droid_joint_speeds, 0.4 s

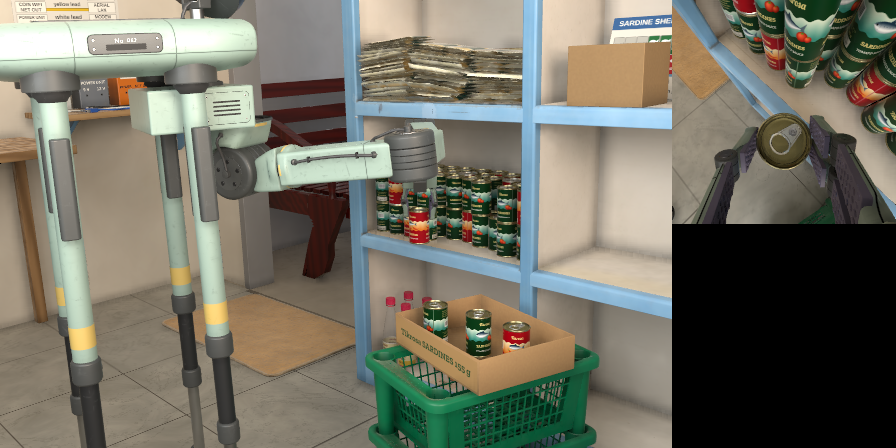R joints 53 95 -88 114 -85 59 1, 735 145 583, 25 45 -86, 87 -49 0, 52. Torso joints 342. Base. Camera -229 -1435 984, 41 88 -23, 90 -43 -5

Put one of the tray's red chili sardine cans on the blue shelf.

[-0.17, -0.04, 0.01, -0.24, 0.12, 0.07, -0.31, 0.64, 0.000, 0.000, 0.000, 0.000]
